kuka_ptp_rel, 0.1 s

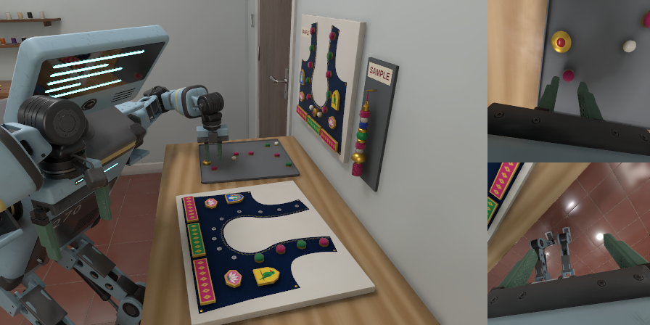R joints 151 51 -76 125 -55 107 -99, 358 -213 219, 0 0 -100, 0 -100 0, 110. L joints 123 111 -78 136 -82 97 -35, 282 471 53, 0 0 -100, 87 49 0, 32. Torso joints 275. Base. Camera 811 -576 590, -33 84 -43, 93 36 -1

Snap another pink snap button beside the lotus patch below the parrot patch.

L: PTP_REL {A1 -0.84, A2 0.35, A3 -1.23, A4 0.22, A5 -1.20, A6 -1.64, A7 -0.27}
